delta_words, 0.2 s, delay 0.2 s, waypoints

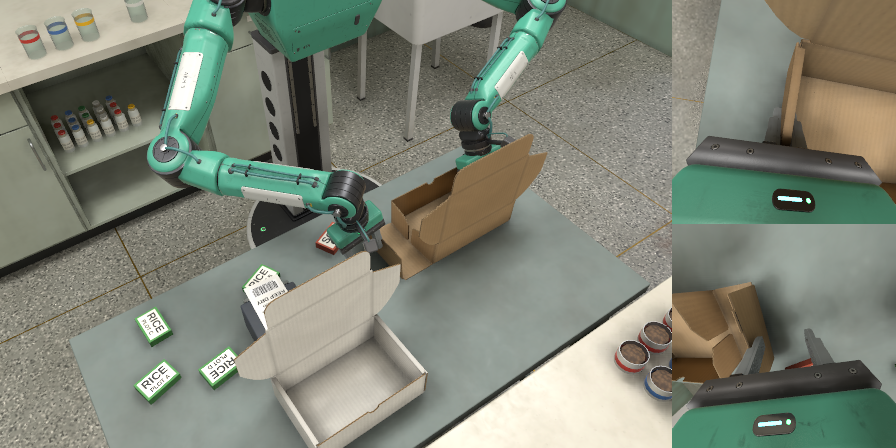R 18 992 816, 19 98 11, -82 22 -53, 59. L 324 1026 1004, 26 88 -40, -84 0 -54, 9. Base. Camera 1048, -3 74 67, 100 5 0

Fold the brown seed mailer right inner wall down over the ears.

R right 10 down 10 away 5 tipnear 2 cw 1 tipright 2 open 1 L right 1 down 7 near 1 tipnear 1 tipright 1 close 9 B500500500
